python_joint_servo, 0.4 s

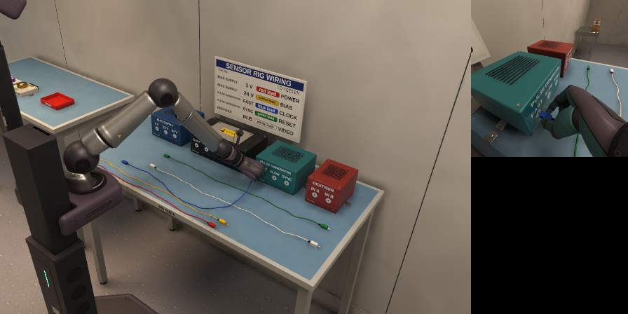R joints 32 56 4 85 55 -17 4, 656 -339 58, 58 8 -81, 14 -99 0, 1, tips 16 36 123, 16 58 125, 6 45 63, -10 43 56, -22 41 51. Torso joints 760. Base. Camera -627 -1135 1077, 69 50 -53, 60 -80 3
arm.servo_j([0.552, 0.980, 0.076, 1.481, 0.956, -0.295, 0.062])
arm.gripper.move(0.001)
arm.move_thumb(0.016, 0.036, 0.123)
arm.move_index(0.016, 0.058, 0.125)
arm.move_middle(0.006, 0.045, 0.063)
arm.move_ring(-0.010, 0.043, 0.056)
arm.move_little(-0.022, 0.041, 0.051)
torso.move(0.760)
base.move(0.000, 0.000, 0.000)

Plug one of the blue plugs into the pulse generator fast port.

arm.servo_j([0.512, 0.998, 0.046, 1.442, 1.015, -0.275, 0.030])
arm.gripper.move(0.000)
arm.move_thumb(0.021, 0.068, 0.107)
arm.move_index(0.023, 0.025, 0.107)
arm.move_little(-0.022, 0.042, 0.051)
